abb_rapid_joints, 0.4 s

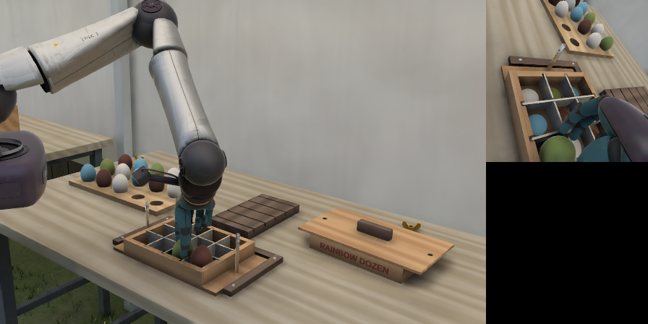R joints -9 69 -55 107 83 89 -163, 401 -107 55, -7 1 -100, 24 97 0, 46, tips 15 16 125, 24 77 125, 6 77 125, -10 41 63, -22 40 57. Torso joints 735. Base. Camera 153 -1003 515, 37 88 -29, 93 -37 3
MoveAbsJ [-9.1,68.9,-55.2,106.7,83.5,88.5,-163.4], vmax, fine, tool0;
g_MoveTo 45.9;
Set_thumb [15.3,16.1,124.6];
Set_index [23.7,77.0,125.4];
Set_middle [5.8,76.9,125.4];
Set_ring [-9.8,40.7,62.8];
Set_little [-22.0,40.1,57.0];
Set_torso [735.0];
Set_base [0.0,0.0,0.0];

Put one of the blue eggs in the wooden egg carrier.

MoveAbsJ [-9.8,67.3,-56.1,107.4,82.4,89.0,-162.7], vmax, fine, tool0;
g_MoveTo 45.8;
Set_thumb [15.4,16.3,124.6];
Set_index [23.7,77.1,125.3];
Set_middle [5.6,77.3,125.3];
Set_ring [-9.8,40.8,65.6];
Set_little [-21.6,39.8,58.0];
